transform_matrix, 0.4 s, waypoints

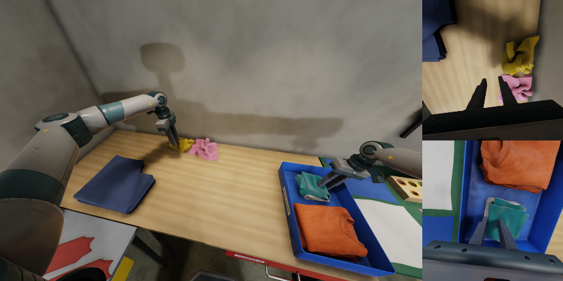R 607 -473 55, 0 23 -97, 1 97 23, 32. L 712 318 141, 0 -18 -98, 100 0 0, 34. Base. Camera 140 13 678, 75 13 -65, 16 -99 0
right matrix: -1.000 0.013 0.003 0.607 0.014 0.973 0.232 -0.473 0.000 0.232 -0.973 0.055; gripper: 0.032
left matrix: 0.001 1.000 -0.002 0.712 0.984 -0.002 -0.176 0.318 -0.176 -0.002 -0.984 0.141; gripper: 0.034
base: 0.000 0.000 0.000

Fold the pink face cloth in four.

right matrix: -0.999 0.036 0.009 0.606 0.037 0.991 0.125 -0.481 -0.004 0.125 -0.992 0.059; gripper: 0.040
left matrix: -0.003 1.000 -0.001 0.712 0.987 0.003 -0.162 0.319 -0.162 -0.002 -0.987 0.141
